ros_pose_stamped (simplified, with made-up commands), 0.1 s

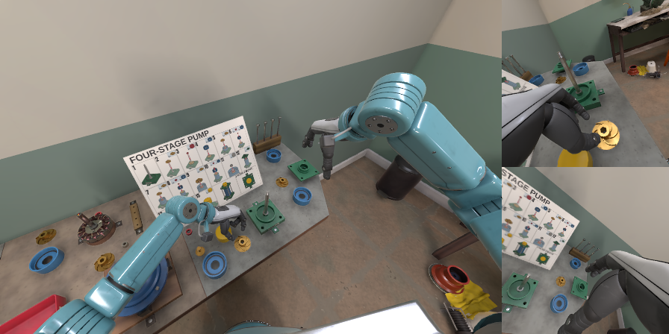R 433 -250 333, 0 0 -100, 100 0 0, 96, tips 15 -12 123, 21 106 124, 4 106 125. L 406 -30 60, -28 -20 -94, -58 81 0, 17, tips 15 -24 124, 15 -69 126, 6 -44 74. Base. Camera 117 -16 665, 68 -14 -72, -20 -98 0
right_pose: {position: {x: 0.4334, y: -0.2502, z: 0.3332}, orientation: {x: -0.707, y: -0.707, z: 0.000, w: 0.000}}
right_gripper: {position: 0.0960}
right_thumb: {thumb_x: 0.0150, thumb_y: -0.0120, thumb_z: 0.1231}
right_index: {index_x: 0.0212, index_y: 0.1056, index_z: 0.1243}
right_middle: {middle_x: 0.0040, middle_y: 0.1063, middle_z: 0.1253}
left_pose: {position: {x: 0.4061, y: -0.0295, z: 0.0598}, orientation: {x: 0.300, y: -0.937, z: 0.054, w: 0.169}}
left_gripper: {position: 0.0171}
left_thumb: {thumb_x: 0.0150, thumb_y: -0.0243, thumb_z: 0.1241}
left_index: {index_x: 0.0152, index_y: -0.0691, index_z: 0.1256}
left_middle: {middle_x: 0.0063, middle_y: -0.0436, middle_z: 0.0742}
base: {forward: 0.0000, left: 0.0000, turn_left: 0.000}

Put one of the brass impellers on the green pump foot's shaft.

right_pose: {position: {x: 0.4332, y: -0.2500, z: 0.3332}, orientation: {x: -0.707, y: -0.707, z: 0.000, w: 0.000}}
left_pose: {position: {x: 0.4065, y: -0.0297, z: 0.0602}, orientation: {x: 0.299, y: -0.938, z: 0.056, w: 0.167}}
left_gripper: {position: 0.0179}
left_thumb: {thumb_x: 0.0148, thumb_y: -0.0236, thumb_z: 0.1241}
left_index: {index_x: 0.0148, index_y: -0.0701, index_z: 0.1256}
left_middle: {middle_x: 0.0062, middle_y: -0.0436, middle_z: 0.0743}
base: {forward: -0.0003, left: 0.0002, turn_left: 0.000}
